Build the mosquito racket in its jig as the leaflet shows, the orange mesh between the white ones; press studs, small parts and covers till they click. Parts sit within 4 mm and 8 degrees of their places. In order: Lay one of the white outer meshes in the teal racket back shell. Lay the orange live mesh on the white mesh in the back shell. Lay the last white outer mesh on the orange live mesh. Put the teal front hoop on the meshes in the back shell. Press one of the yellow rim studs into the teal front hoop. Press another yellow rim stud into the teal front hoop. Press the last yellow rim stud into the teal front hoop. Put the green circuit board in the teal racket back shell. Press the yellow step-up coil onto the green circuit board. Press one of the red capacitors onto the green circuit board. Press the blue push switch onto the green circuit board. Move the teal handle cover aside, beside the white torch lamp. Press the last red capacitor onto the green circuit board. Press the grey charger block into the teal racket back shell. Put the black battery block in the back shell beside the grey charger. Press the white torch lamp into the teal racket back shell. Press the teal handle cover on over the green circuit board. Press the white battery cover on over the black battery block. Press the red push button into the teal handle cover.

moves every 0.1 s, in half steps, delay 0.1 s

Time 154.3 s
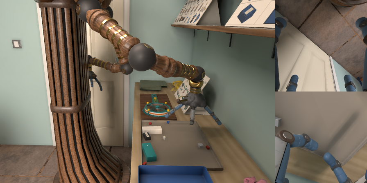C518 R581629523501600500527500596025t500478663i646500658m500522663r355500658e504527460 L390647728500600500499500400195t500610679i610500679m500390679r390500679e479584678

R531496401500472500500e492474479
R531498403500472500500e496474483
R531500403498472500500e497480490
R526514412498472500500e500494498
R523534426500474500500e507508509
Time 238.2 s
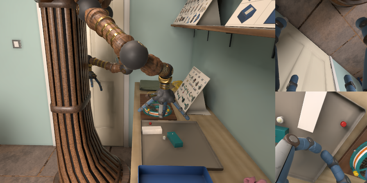C518 R541628538499600501530499595005t500488663i646500658m500512663r354500657e497524453 L390647728500600500499500400195t500610679i610500679m500390679r390500679e479584678

R500498393500472504500
R501510400500472504500
R502526412500474502500
R499538437500480502500
R499540472500488500500
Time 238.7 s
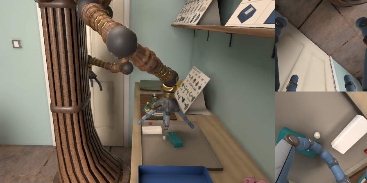C518 R541632511497600501504499600005t500488663i646500658m500512663r354500657e486511441 L390647728500600500499500400195t500610679i610500679m500390679r390500679e480584678

R499530494
R498512502498500500500
hold
hold
hold
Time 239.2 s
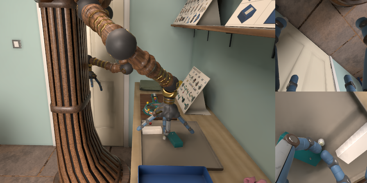C518 R541638510496600500500500600005t500488663i646500658m500512663r354500657e486513442 L390647728500600500499500400195t500610679i610500679m500390679r390500679e480584678

hold
R498498504
hold
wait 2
R500512502t500505500m500495500
R500524502
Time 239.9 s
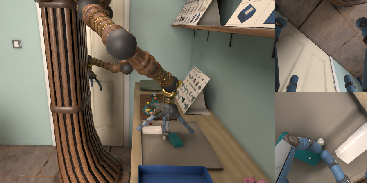C518 R541638510496600500500500600005t500488663i646500658m500512663r354500657e486513442 L390647728500600500499500400195t500610679i610500679m500390679r390500679e480584678

R498522500t500505500m500495500
R498516502t500501499i499500501m500498499r501500501
R498510502t500502498i497500502m500498498r502500502
R498508502t500501499i497500503r503500502e506500503
R496506498i497500503
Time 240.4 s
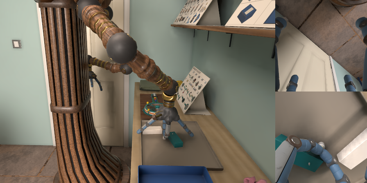C518 R541643510496600500500500600000t500492662i645500659m500509663r354500658e486517443 L390647728500600500499500400195t500610679i610500679m500390679r390500679e480584678

R493504495i498500502r501500501
R487504488i499500500m500497499r502500502
R484504484
R480504480i500500499r502500501
R480504480i499500501r501500501
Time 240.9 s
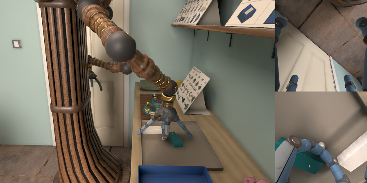C518 R540643508497600500500500600000t500493662i641500661m500509663r358500661e485516442 L390647728500600500499500400195t500610679i610500679m500390679r390500679e480584678

R482504482
R482504482
R482504480r499500499
R482504482
R487500488
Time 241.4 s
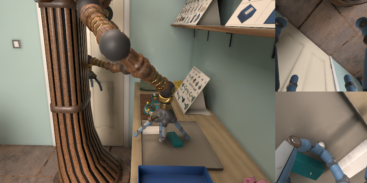C518 R535643503497600500500500600000t500493662i640500662m500509663r359500662e480514439 L390647728500600500499500400195t500610679i610500679m500390679r390500679e480584678

R493496493
R496490498500500498500t500497500i501500499m500501499r499500499
R498484502500500496500t500491501i504500497m500508500r498500498
R498480504499502494500t500488500i505500496m500512500r497500497
R498482502t500489500i504500496
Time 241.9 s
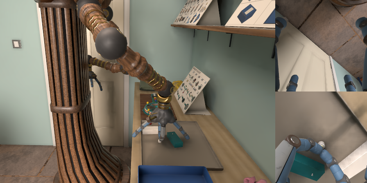C518 R534641501498600500500500600001t500489663i642500661m500510662r357500660e477512438 L390647728500600500499500400195t500610679i610500679m500390679r390500679e480584678

R498490502500500498500
Rt500498500i502500498m500503500
Ri505500496
Ri505500496
R498500500
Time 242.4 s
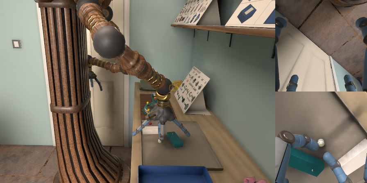C518 R534639502500600500501500600022t500479663i643500660m500521663r354500658e476511437 L390647728500600500499500400195t500610679i610500679m500390679r390500679e480584678

R496512498
R494522497
R494522499
R496518500
hold
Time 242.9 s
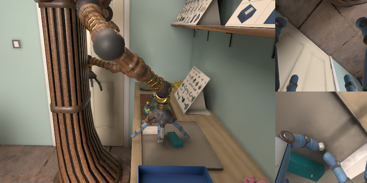C518 R533643501500600500501500600023t500479663i645500659m500521663r354500657e476514437 L390647728500600500499500400195t500610679i610500679m500390679r390500679e480584678

hold
R500498502t500503500m500497500
Rt500505500m500495500
Rt500505500
Rt500505500m500495500
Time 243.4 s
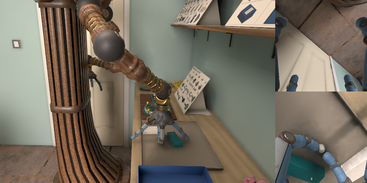C518 R534645501500600500501500600018t500481663i645500659m500519663r354500657e476515438 L390647728500600500499500400195t500610679i610500679m500390679r390500679e480584678

Rt500505500m500495500
Rt500505500m500495500
Rt500501498i501500499m500498498
Rt500503497i498500502m500495496r505500504
Ri495500504m500495495r507500506
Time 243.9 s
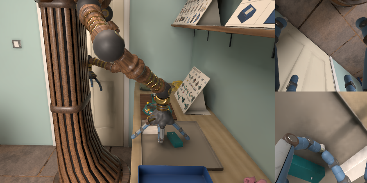C518 R534644501500600500501500600010t500486664i645500659m500516664r354500657e476515438 L390647728500600500499500400195t500610679i610500679m500390679r390500679e480584678

Rt500504497i494500505m500494496r508500506
R498498500i494500504m500494497r508500506
R498494500i497500502r508500506
R498490502
R498486502m500494496r506500504
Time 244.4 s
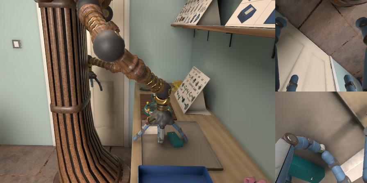C518 R534644501500600500501500600011t500485663i633500668m500516664r365500666e475514438 L390647728500600500499500400195t500610679i610500679m500390679r390500679e480584678

R498482500r507500504
R498474500
R498472502
R498480504
hold
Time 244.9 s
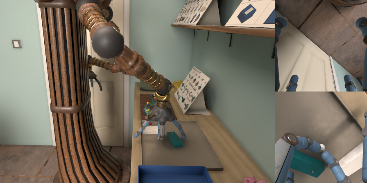C518 R533639501500600500501500600011t500485663i631500670m500516664r373500671e475511436 L390647728500600500499500400195t500610679i610500679m500390679r390500679e480584678

hold
hold
R499472508500502500500t500504498m500495496r499500500
R499448522500504500500t500503499i506500496r497500499
R500452554500514498500i507500495m500496497r495500497
